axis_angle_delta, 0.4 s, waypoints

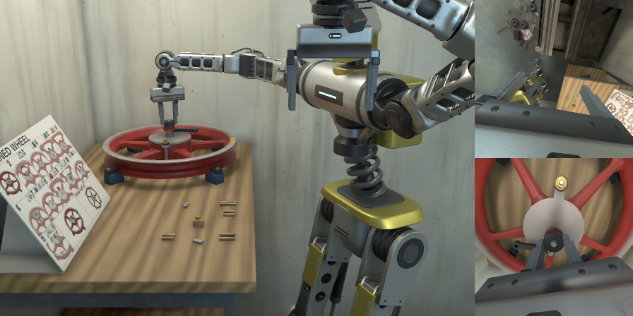R 324 -659 164, 0 0 -100, 100 -7 0, 35. L 340 350 433, 0 0 -100, 89 -46 0, 110. Base. Camera 799 1035 616, -38 -87 -32, -92 40 -1

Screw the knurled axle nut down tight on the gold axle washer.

right position: 0.1 0.0 0.0; rotation: 0.00 -0.01 -1.00 51.9; gripper: 0.0
left position: 0.0 0.0 0.0
base: 0.0 0.0 0.0
